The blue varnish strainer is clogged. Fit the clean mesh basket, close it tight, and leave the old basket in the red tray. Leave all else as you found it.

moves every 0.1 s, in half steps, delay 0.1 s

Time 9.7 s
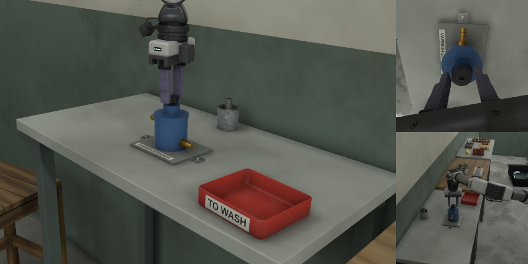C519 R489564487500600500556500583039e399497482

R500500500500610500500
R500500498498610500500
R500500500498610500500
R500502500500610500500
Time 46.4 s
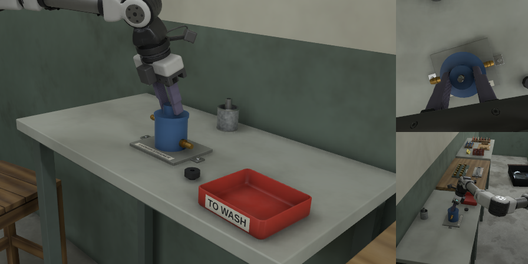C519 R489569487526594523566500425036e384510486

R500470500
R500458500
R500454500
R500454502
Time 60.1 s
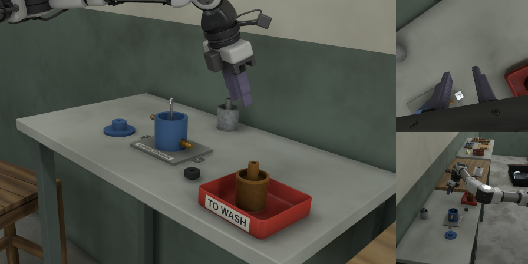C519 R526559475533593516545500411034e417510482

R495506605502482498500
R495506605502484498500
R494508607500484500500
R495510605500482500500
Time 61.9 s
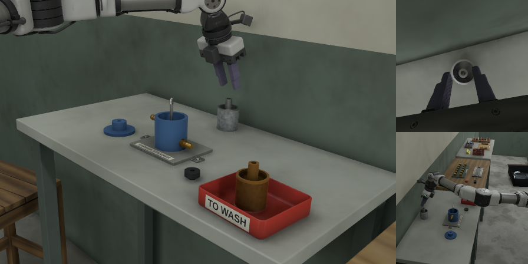C519 R524564526529592526569499427034e421517481

R500530500
R500542500502500502500
R502544502
R502538500
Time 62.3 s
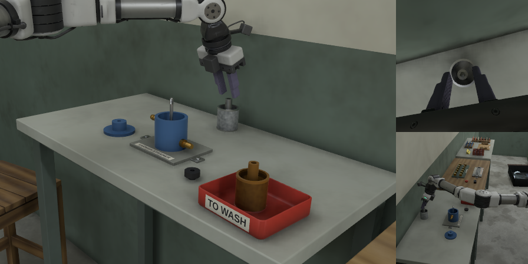C519 R524570526528592527569500427034e421519482

R500532500
R500516500
R500504500
hold
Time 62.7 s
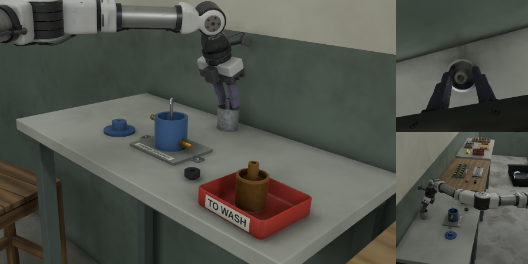C519 R524576526528592527569501427034e422522482

R500500500500500500466
hold
hold
hold
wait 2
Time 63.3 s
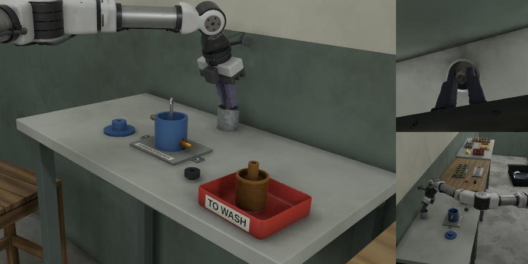C519 R524576526528592527569501427017e422522482

hold
hold
R498480500
R496458497
R492432490
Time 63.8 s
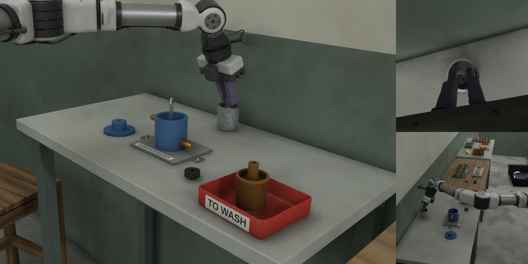C519 R524573526528592527569501427016e422522482

R485418483
R475412472500502500500
R465416460
R455426448
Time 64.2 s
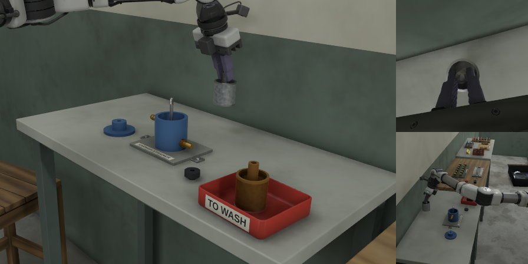C519 R519556522528592527568501427016e417513482

R449438441498502500500
R444450435
R439460430
R438472426e432480502
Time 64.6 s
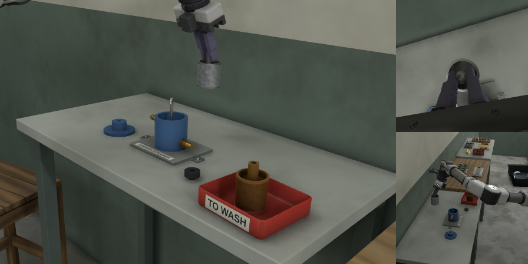C519 R508543509529592526567500426016e404504484

R436482426500502500500
R437494428
R442504433498502502500
R457512448
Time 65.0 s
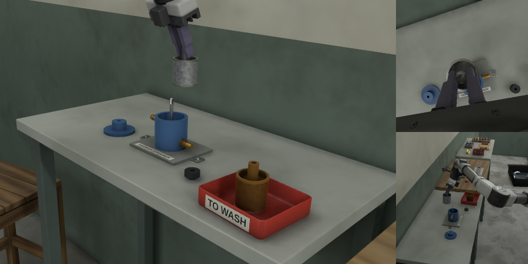C519 R494540493529592527567501426016e389500484

R474518468
R489514485
hold
hold
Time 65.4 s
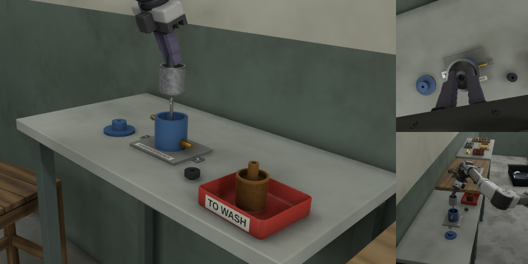C519 R489543487528592526566500425016e383500484

hold
R500508500
R498518500
R498522500
R500520500
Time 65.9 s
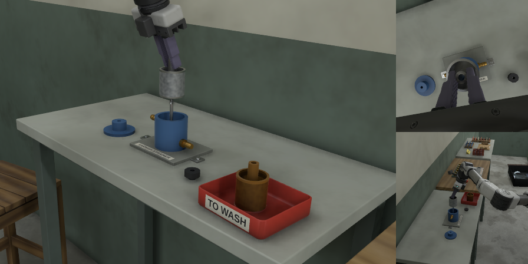C519 R489546487529592526566500425016e383501484

R500514500
hold
hold
hold
R500516500
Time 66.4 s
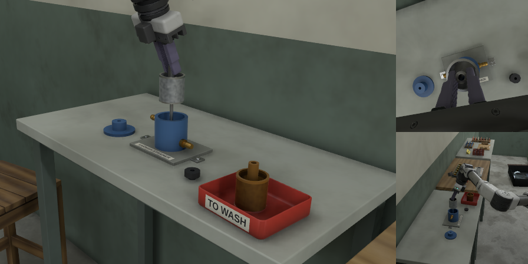C519 R489548487528592526566500425016e383502484

R500534498
R500550498
R500558500
R500564500
